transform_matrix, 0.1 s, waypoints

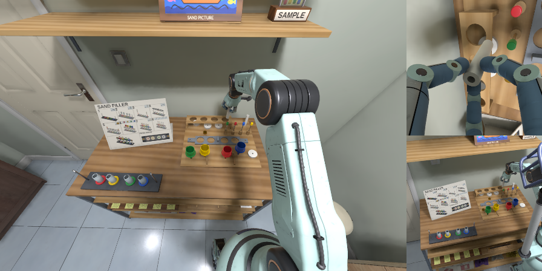R 730 43 223, 39 -3 -92, -76 56 -34, 16, tips 0 -15 146, 14 8 147, -15 8 147. Base. Head 0 50. Camera 45 210 768, 64 0 -77, 0 -100 0
matrix: -0.522 -0.759 0.389 0.730 -0.831 0.556 -0.031 0.043 -0.193 -0.339 -0.921 0.223; gripper: 0.016; thumb: 0.000 -0.015 0.146; index: 0.014 0.008 0.147; middle: -0.015 0.008 0.147
base: 0.000 0.000 0.000
head: 0.000 0.871

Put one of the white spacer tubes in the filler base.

matrix: -0.519 -0.753 0.405 0.671 -0.829 0.559 -0.022 0.142 -0.210 -0.347 -0.914 0.244; gripper: 0.002; thumb: 0.000 -0.012 0.145; index: 0.009 0.005 0.144; middle: -0.010 0.005 0.144
head: -0.003 0.870
